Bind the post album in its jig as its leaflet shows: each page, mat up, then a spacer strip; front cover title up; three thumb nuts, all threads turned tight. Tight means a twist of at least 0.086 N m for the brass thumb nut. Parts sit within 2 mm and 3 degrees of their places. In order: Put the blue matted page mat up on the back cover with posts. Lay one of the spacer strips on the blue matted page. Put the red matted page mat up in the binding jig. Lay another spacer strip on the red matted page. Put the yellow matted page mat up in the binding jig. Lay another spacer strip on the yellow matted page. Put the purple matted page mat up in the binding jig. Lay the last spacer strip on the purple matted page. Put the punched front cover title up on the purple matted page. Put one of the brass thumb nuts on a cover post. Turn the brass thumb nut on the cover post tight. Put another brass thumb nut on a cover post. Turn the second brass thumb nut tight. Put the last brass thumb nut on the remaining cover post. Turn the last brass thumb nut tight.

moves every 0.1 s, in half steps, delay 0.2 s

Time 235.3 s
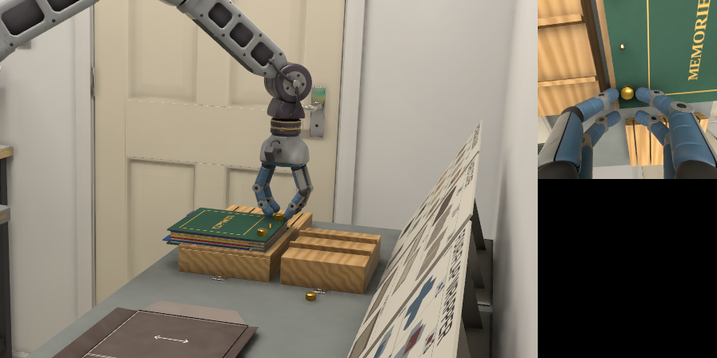C512 R509593644500600499402500522022t519481647i518519647m482518646r482482646e436478618

hold
hold
Rt500504500i500496500m500497501r500503501
Rt500506500i500494500m500496501r500504501
Rm500495500r500505500
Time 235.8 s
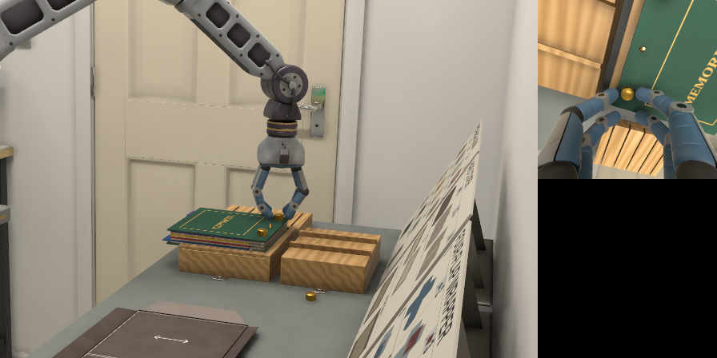C512 R508594644499600499400499491022t519481647i518519647m482518646r482482646e435478619

Rt500506500i500494500m500494500r500506500
Rt500501499i500499499m500493499r500506499
Rr500506500
Rm500494500r500506500
Rm500495500r500505500
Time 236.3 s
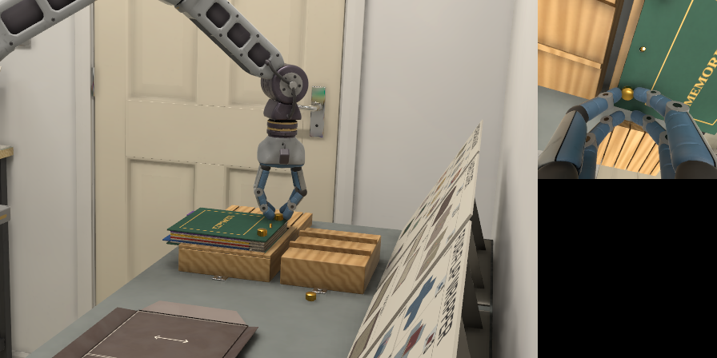C512 R508594644499600499400499491015t519485647i518516648m482511647r482489647e435478619

Rm500498500r500502500
Rt500512495i500483493m500486492r500515492
Rt500523489i500468483m500472481r500529481
Rt500530483i500459474m500463472r500538471
R503500500500526500500
R511498500500574500500
R516498496500608500500
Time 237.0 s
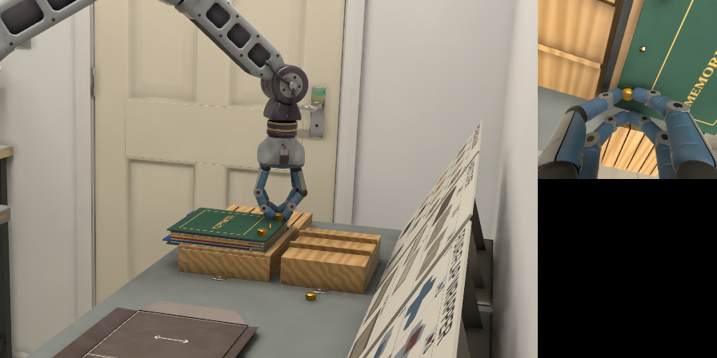C512 R508594644499600500400499491011t519487646i518514646m482505645r482495645e435478619

R517500492500618500500
R514498489500620500500
R511498486500620500500
R509500483500620500500
R504498482500620500500
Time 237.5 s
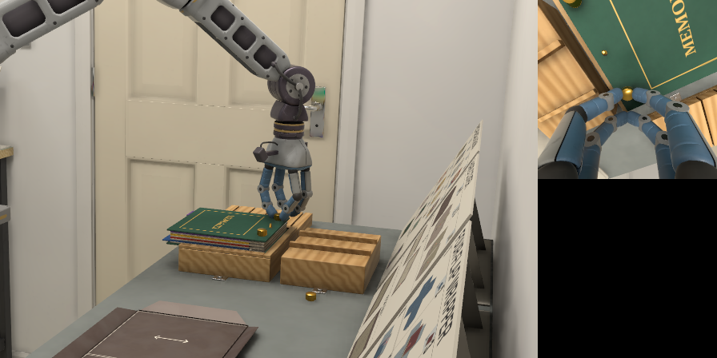C512 R511594642499600500433499574011t519487646i518514646m482505645r482495645e437480617

R501498482499620501500
R496498482499620501500
R493500484500612500500
R492498489500600500500
R492498492500586500500
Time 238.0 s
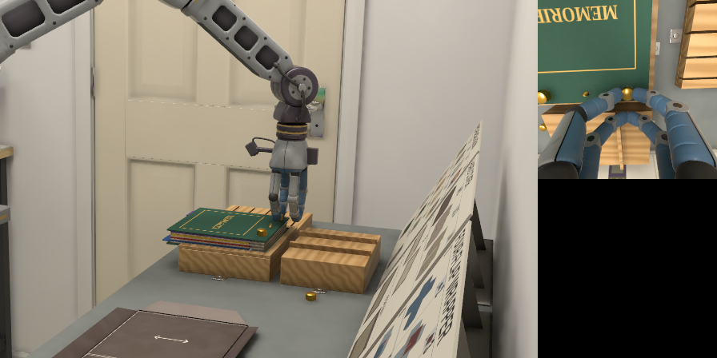C512 R512594638499600500527501596011t519487646i518514646m482505645r482495645e438479615

R490498493500574500500
R492498494500564500500
R492498497500558500500
R493498499500542500500
R497498500500520500500
